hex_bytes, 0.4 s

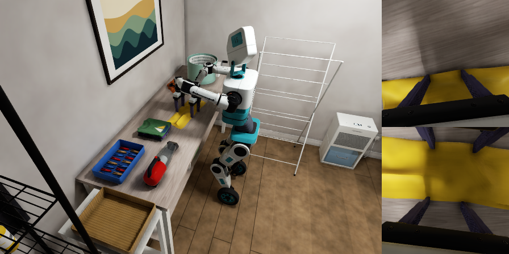R 31 1097 1558, 0 100 0, 52 0 86, 90. L -99 1091 1635, 1 100 -1, 47 0 89, 91. Base. Camera 1111, 0 62 78, 100 0 0

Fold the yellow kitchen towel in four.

8397F98038008008004BF8027FF80F7EE7E97DD4A8800800800
